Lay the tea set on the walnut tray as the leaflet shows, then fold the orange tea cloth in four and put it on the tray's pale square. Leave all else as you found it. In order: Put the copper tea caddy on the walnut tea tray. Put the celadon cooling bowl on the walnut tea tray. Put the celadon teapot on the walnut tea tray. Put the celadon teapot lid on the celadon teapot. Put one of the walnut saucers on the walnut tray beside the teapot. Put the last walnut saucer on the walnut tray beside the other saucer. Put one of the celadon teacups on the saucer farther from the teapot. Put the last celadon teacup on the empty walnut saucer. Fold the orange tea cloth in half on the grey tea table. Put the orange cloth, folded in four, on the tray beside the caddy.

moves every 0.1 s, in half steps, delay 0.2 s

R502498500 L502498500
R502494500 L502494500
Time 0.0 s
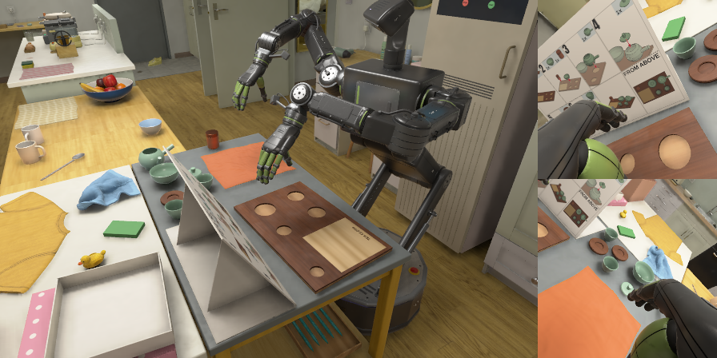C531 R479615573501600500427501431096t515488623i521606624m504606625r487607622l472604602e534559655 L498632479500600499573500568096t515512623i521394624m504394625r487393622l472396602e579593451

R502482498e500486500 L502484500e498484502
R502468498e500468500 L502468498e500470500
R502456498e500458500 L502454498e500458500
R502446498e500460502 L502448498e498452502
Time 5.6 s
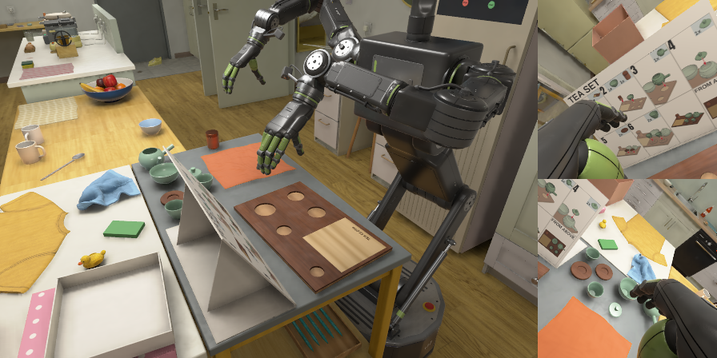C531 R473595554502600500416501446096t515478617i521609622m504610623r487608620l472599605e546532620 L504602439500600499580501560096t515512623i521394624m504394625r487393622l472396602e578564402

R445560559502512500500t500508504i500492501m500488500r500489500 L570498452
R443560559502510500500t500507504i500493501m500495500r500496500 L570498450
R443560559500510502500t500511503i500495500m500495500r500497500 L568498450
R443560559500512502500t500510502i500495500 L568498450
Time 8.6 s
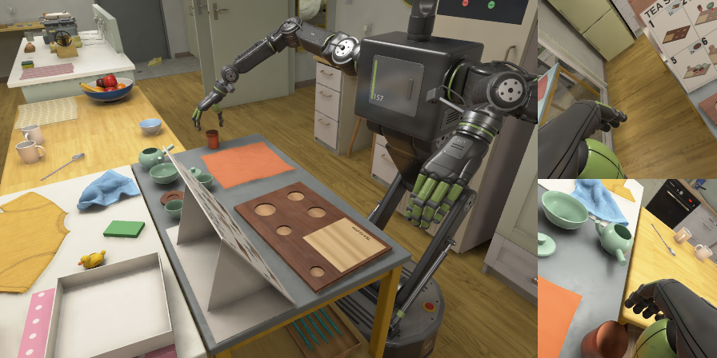C531 R432645596501600500404501470076t515502624i521592625m504592625r488593622l473590609e518561619 L571602389501600499580500560096t515512623i521394624m504394625r487393622l472396602e666569395

R504538498
R504540498
R504536498
R504528498
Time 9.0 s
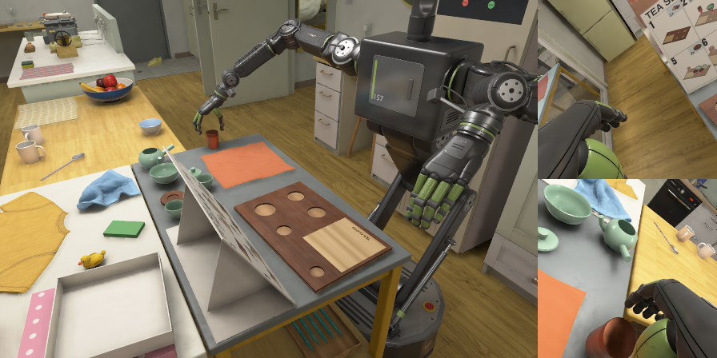C531 R432651596501600500404501470076t515502624i521592625m504592625r488593622l473590609e517563618 L571602389500600499580500560096t515512623i521394624m504394625r487393622l472396602e666569396

R502514500
hold
hold
hold
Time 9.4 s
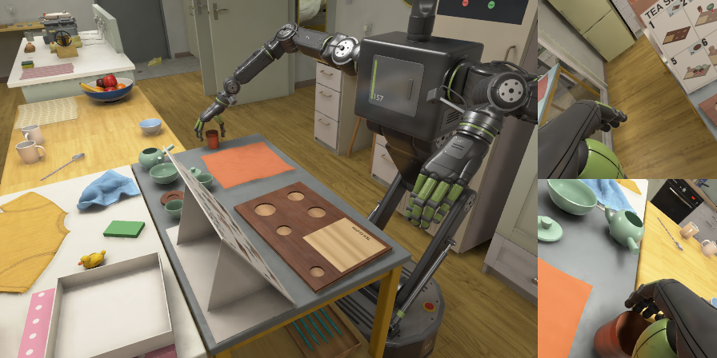C531 R432657595501600500404501470076t515502624i521592625m504592625r488593622l473590609e515566617 L571602389500600499580500560096t515512623i521394624m504394625r487393622l472396602e666569396

Rt500513500i500489500m500488500r500489500l499489500
hold
Rt500512500i500489500m500488500r500489500l500490500
Rt500511500i500489500m500488500r500488500l500490500
Rt500510500i500488500m500488500r500488500l500495500
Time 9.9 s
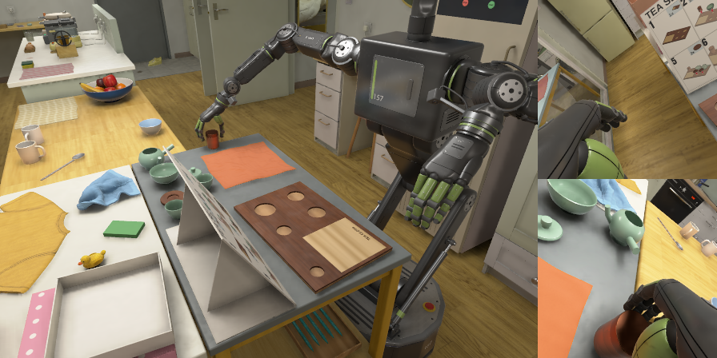C531 R432657596501600500404501470058t515511624i521584626m504583625r488584622l473581610e515566617 L571602389500600499580500560096t515512623i521394624m504394625r487393622l472396602e666569396

Rt500505500i500488500m500495500r500489500l500496500
Rt500506499i500499499m500500499r500498500l500501500
Rt501515497i500498498m500499498
Rt502522495i500495498m500497498
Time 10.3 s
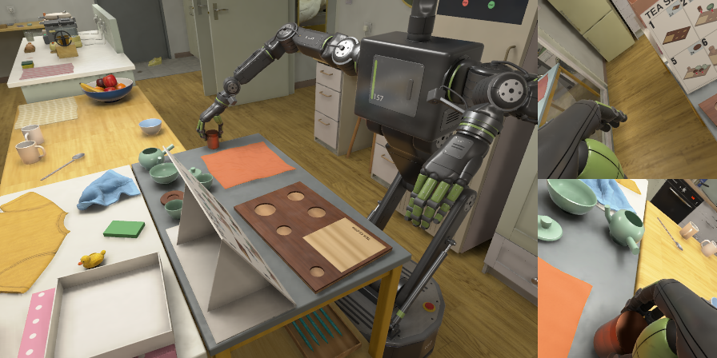C531 R432657596501600500404501470044t515515625i521574626m504575626r488571622l473574609e515566617 L571602389500600499580500560096t515512623i521394624m504394625r487393622l472396602e666569396

Rt501518497i499491499m500494499
Rt501518496i499487498m500490498r500498500l500497500
Rt501517497
hold
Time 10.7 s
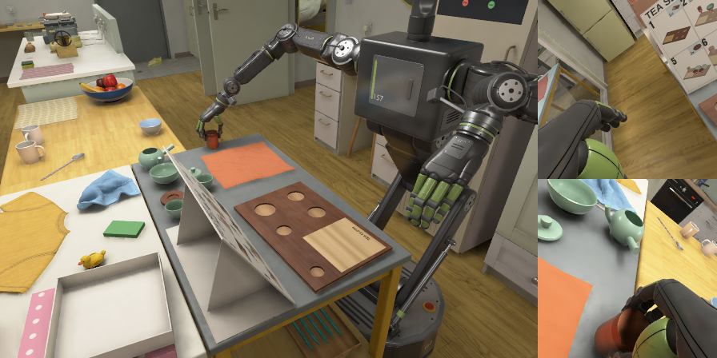C531 R432657596501600500404501470043t515519624i521577625m504578625r487572622l473574609e515566617 L571602389500600499580500560096t515512623i521394624m504394625r487393622l472396602e666569396

Rm501491498
hold
R502486498
R502466496t500519496i500489498
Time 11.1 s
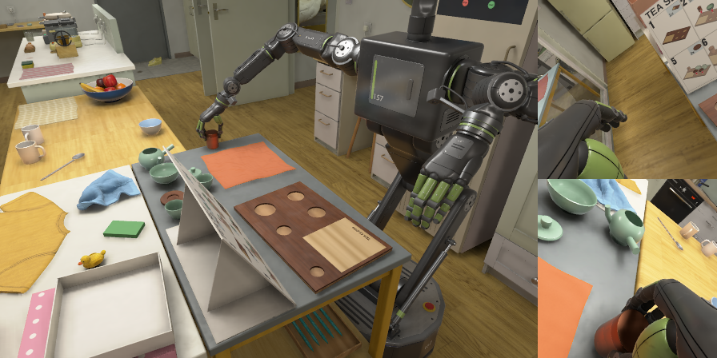C531 R432657596501600500404501470043t515518624i521576625m503576625r488570622l472572609e515566617 L571602389500600499580500560096t515512623i521394624m504394625r487393622l472396602e666569396

R508446481500498500500
R518432456500496500500
R530438431500494500500
R540456410500492500500
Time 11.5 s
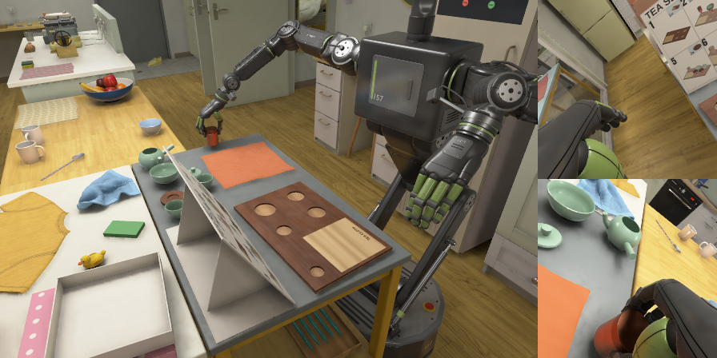C531 R433651594501600500405501470043t515518624i521576625m504576625r488570622l472572609e517563618 L571602390500600499580500560096t515512623i521394624m504394625r487393622l472396602e666569396

R545476400500490498500
R545488396498490498500
R545494394498490500500
R543496396498492500500
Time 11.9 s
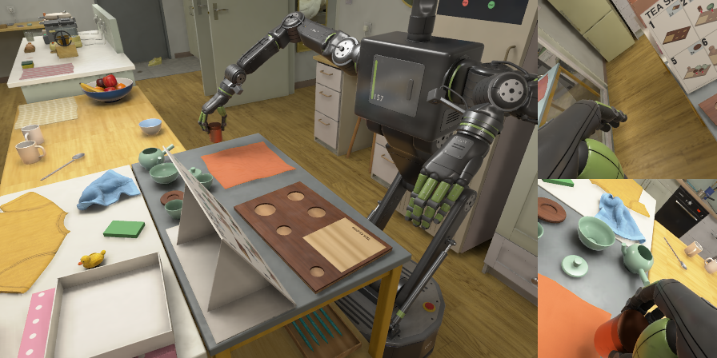C531 R441642576501600501407501465043t515518624i521576625m504577625r487570622l472572609e520557619 L571602389500600499580500560096t515512623i521394624m504394625r487393622l472396602e666569396

R545496396500492500500
R545496396500490500500
R545496398498490498500
R545496398498490498500
